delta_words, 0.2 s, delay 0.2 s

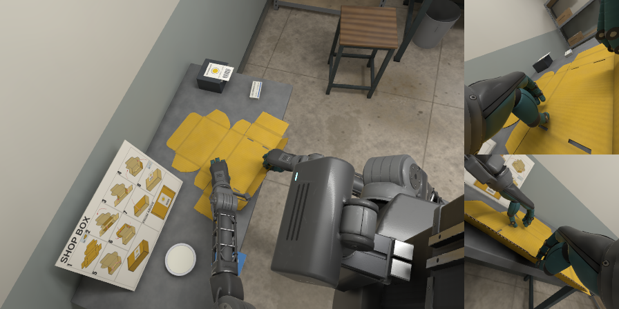R 53 1128 504, -27 95 18, -79 -32 52, 0, tips 16 41 123, 22 54 124, 4 55 124, -12 54 121. L -125 1149 501, -8 91 40, 18 41 -90, 26, tips 15 -28 123, 21 -69 126, 4 -69 125, -12 -70 122. Base. Camera 1973, -7 89 45, 100 8 0

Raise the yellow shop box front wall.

R left 17 up 6 away 12 tipnear 10 tipright 16t505535479i497480489m501492496r501495498 L left 1 down 7 tipaway 0 open 11t501511503i500500500m500500500r500500500
